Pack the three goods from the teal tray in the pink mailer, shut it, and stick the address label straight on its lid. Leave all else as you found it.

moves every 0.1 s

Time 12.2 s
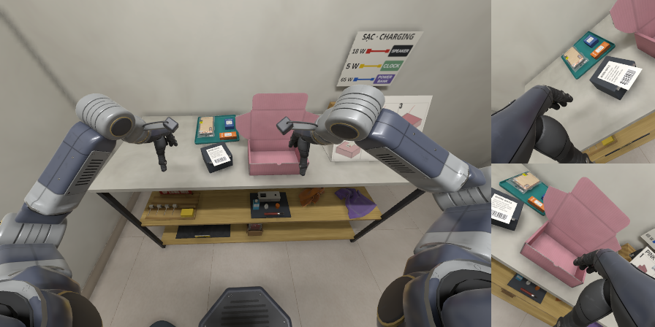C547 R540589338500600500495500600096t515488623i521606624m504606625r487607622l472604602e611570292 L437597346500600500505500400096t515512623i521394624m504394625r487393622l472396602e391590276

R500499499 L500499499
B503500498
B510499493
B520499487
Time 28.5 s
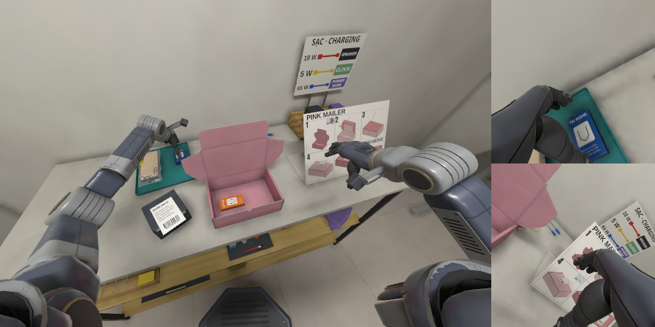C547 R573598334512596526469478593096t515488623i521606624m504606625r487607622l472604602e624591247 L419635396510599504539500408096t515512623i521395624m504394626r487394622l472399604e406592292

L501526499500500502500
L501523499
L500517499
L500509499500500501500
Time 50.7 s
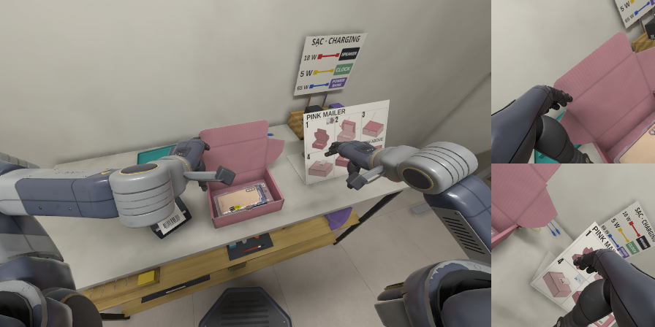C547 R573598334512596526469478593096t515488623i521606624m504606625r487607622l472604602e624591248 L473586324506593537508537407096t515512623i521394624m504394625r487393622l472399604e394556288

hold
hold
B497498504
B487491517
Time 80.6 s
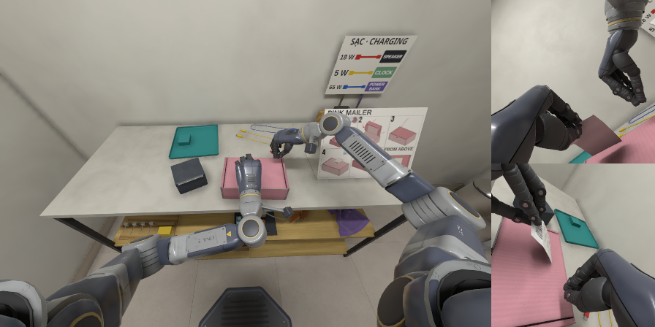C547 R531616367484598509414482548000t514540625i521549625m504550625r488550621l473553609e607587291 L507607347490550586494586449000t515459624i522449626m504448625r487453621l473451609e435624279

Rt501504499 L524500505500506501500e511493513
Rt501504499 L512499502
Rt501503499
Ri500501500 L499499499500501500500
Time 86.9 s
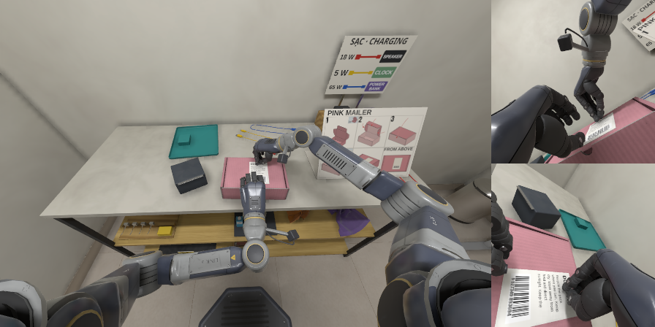C547 R514626367484598509415482550000t512541620i523549625m502551626r488550621l473553609e599589297 L509620335499555584502584445020t516471624i521436626m504436625r487436621l472433609e433630268

R499491478t501513496i499496498m501497498 L463475480490500500500e476499489
R499499476t504526489i498487494m501492496 L468478482491499500500e482498492
R500507481t506531485i497484492m502490495 L479485488494499500500
R500510490t504520491i498494497m502492496 L490493494
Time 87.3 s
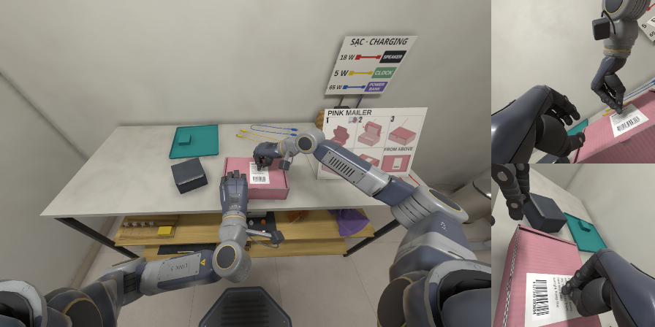C547 R515625359485598509415483550000t513551617i523542622m501551626r488550621l473553609e604590294 L497611328499565576503576435020t516471624i521436626m504436625r487436621l472433609e426629264

R500508496t502508497i499500500m502495497
R500499498t501497502i502502500m502497498 L499500500500500500500
R499493495t499489506i500507502m501499500
R499490487t499489506
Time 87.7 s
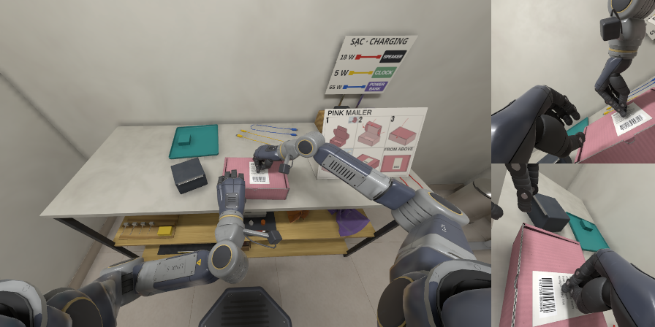C547 R514626357485598509415483549000t513552618i524546624m503551626r488550621l473553609e604590292 L496611327499565576503576435020t516471624i521436626m504436625r487436621l472433609e425629264

R500493478t498490504i500505501m501499499e509497492
R500500477i501504501e509500490
R499507481
R499509489t497491502i502504501
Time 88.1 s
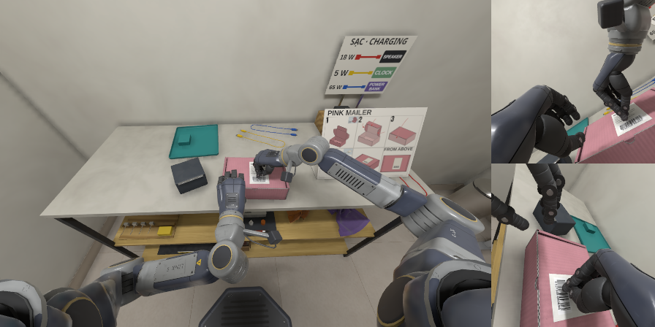C547 R514626349485598509415483550000t513551619i523547625m503551626r488550621l473553609e608591289 L496611327499565576503576435020t516471624i521436626m504436625r487436621l472433609e425629264

R499509495
Rt496491502
Rt496491503i502505502
Rt496491503i503506502
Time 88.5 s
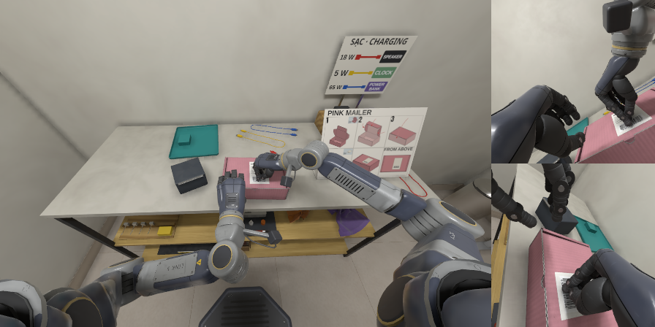C547 R514627348485598509415482550000t514550618i524547624m503551625r488550621l473553609e608592287 L496611328499565576503576435020t516471624i521436626m504436625r487436621l472433609e425629264

hold
R500500499t496490503r499501500 Lt499504500i500496500m500496500r500496500l500496500
R502489498t495482504i503511502m499508501r499509502l498508502 Lt499512500i500488500m500487500r500489500l500488500
R506476496500503501500t495468505i503524504m499523502r499522502l498519503 Lt500519500i500481500m500482500r500485501l499481500
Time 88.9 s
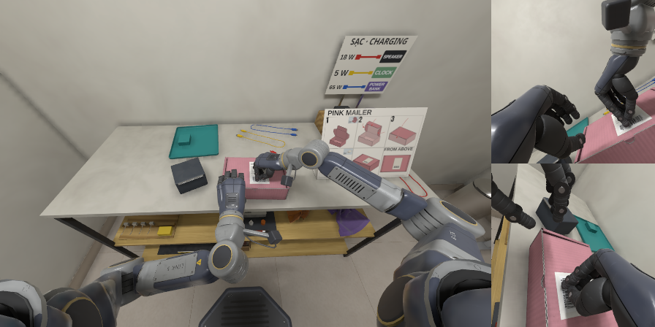C547 R515626348485598509415483550000t512543620i526552626m503552625r487552622l472554609e608591288 L496611327499565576503576435028t515475624i521432626m504432625r487432621l472429610e425629264

R520470489503509503500t496463502i500533502m500531501r499531500l499528501e518492480 Lt500516500m501484500r500487501l500484500
R534471482505514505500t500472500m501523499r501524499l501522499e527498460 Lr500489500
R540473478505517507500t502485499i497518498m501514498e525505449 Lm500496500
R539476479505517507500t503495500i498510498m501506499r501506499l502508498e519509447
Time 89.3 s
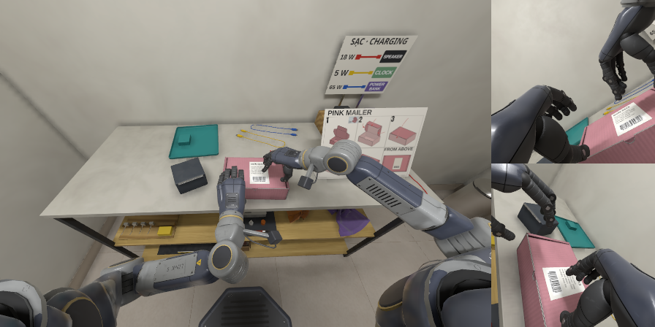C547 R528613342480596518428473564059t510508623i526582629m503581625r487582622l471582610e618591272 L496611327499565576503576435059t515490624i521416626m504416625r487416622l472413609e425629264

R531482483504513505500t503500501i497507497e512508456
R520488489503509503500i498503498e506505470
R510494495i498499498
R502498498500501500500t501501501i499497499
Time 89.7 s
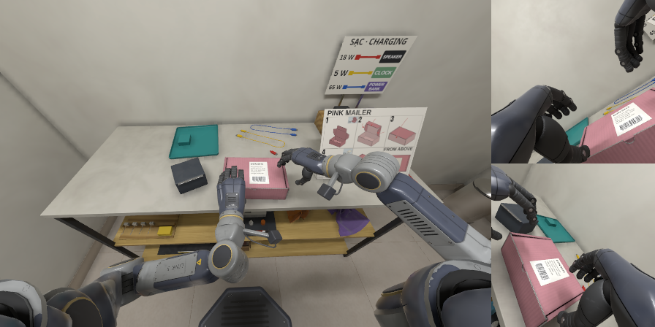C547 R538607337478594526440466572063t513507623i523587626m504584625r488585621l473586609e622593258 L496611328499565576503576435060t515491624i521416626m504416625r487415622l472413609e425629264

hold
Rt501501501i499499500
Rt501501500
Rt501501500
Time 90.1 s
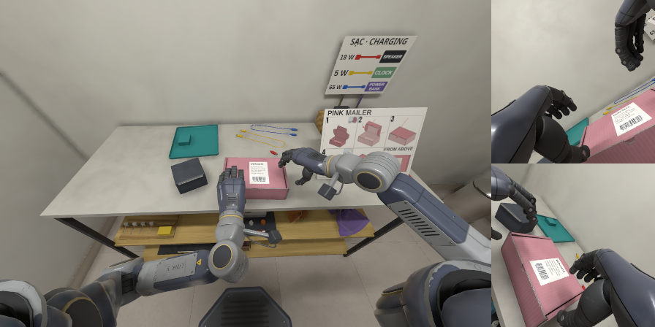C547 R538607337478594526440466572061t513508624i522585626m504584625r488585621l473586609e622593258 L496611328499565576503576435060t515491624i521416626m504416625r487415622l472413609e425629264

Rt502501500 L499499498
hold
hold
hold
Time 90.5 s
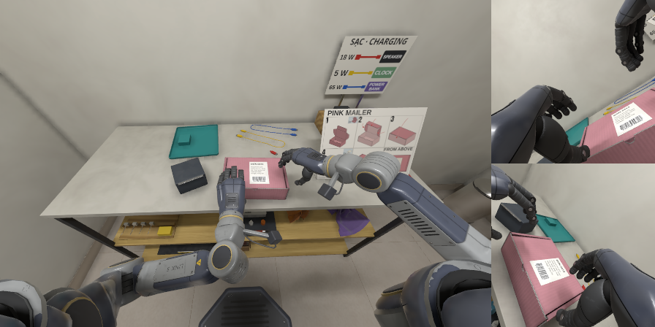C547 R538607337478594526440466572061t515509624i522585626m504584625r488585621l473586609e622593258 L496611327499565576503576435060t515491624i521416626m504416625r487415622l472413609e425629264

hold
hold
hold
hold
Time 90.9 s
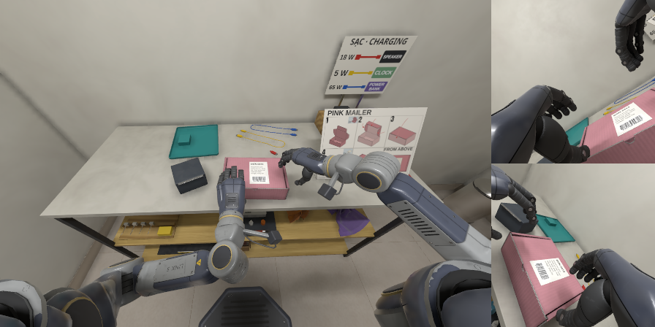C547 R538607337478594526440466572060t515509624i522585626m504584625r488585621l473586609e622593258 L496611327499565576503576435060t515491624i521416626m504416625r487415622l472413609e425629264

done
